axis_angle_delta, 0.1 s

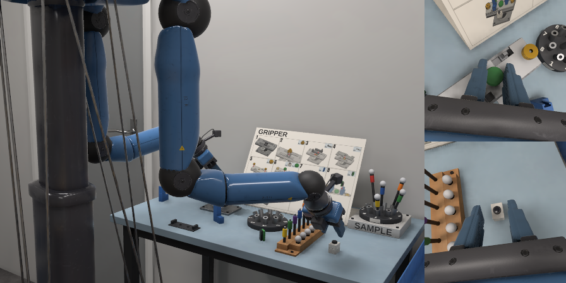R 500 -344 74, 70 14 -70, 19 -98 0, 38. L 530 138 115, 56 -32 -76, -50 -87 -1, 26. Base. Camera -595 -1072 549, 65 73 -18, 75 -66 1

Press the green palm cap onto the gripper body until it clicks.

right position: 0.0 0.0 0.0
left position: 0.0 0.0 0.1; rotation: 0.37 -0.88 -0.31 0.1; gripper: 1.6
base: 0.0 0.0 0.0
